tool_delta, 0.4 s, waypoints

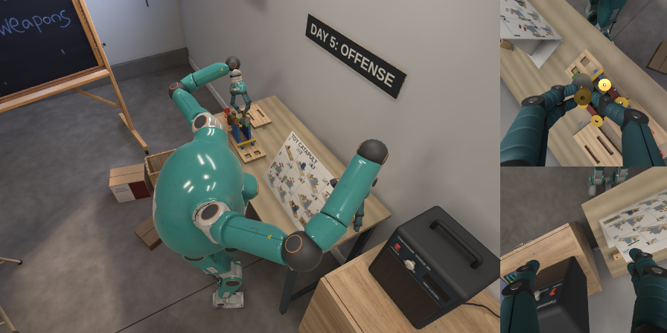R 302 775 522, 0 100 0, -9 0 100, 126, tips 0 -75 146, 12 74 147, -12 74 147. L -46 963 1240, 18 91 -38, -90 30 31, 17, tips 0 18 145, 12 -16 146, -12 -16 146. Base. Camera 1204, 0 75 66, 100 1 0

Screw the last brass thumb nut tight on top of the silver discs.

R500500500500500500500i500500500m500500500 L500498506500500500485t500490497i500507497m500508497 B500500500
